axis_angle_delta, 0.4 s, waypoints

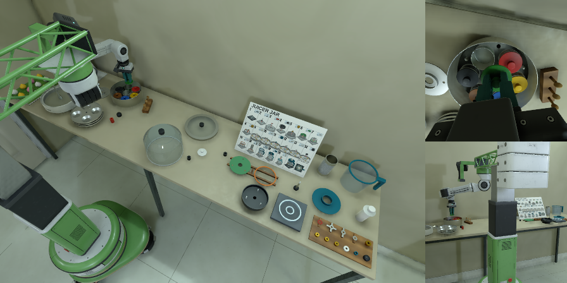R 799 239 940, -1 -1 -100, 34 -94 1, 16. Base. Camera -149 -815 1977, 57 24 -79, 45 -89 4

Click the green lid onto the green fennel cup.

position: 1.1 3.1 -1.6; rotation: 0.81 -0.59 -0.01 0.4; gripper: 0.7
base: 0.0 0.0 0.0
